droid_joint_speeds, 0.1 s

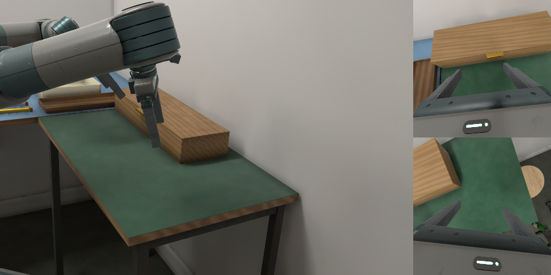R joints 126 50 -118 132 -88 73 -72, 512 -243 924, 26 0 -97, -49 -86 -13, 126. L joints 84 43 -74 141 58 -103 89, 550 176 919, 62 -1 -79, -1 -100 0, 125. Torso joints 568. Base. Camera -29 -1290 1382, 52 77 -37, 84 -53 8

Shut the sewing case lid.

[0.12, 0.00, 0.06, -0.05, 0.18, 0.08, -0.09, 0.02, 0.36, 0.04, 0.01, -0.13, 0.56, 0.03, -0.05, 0.00, -0.070, 0.000, 0.000, 0.00]
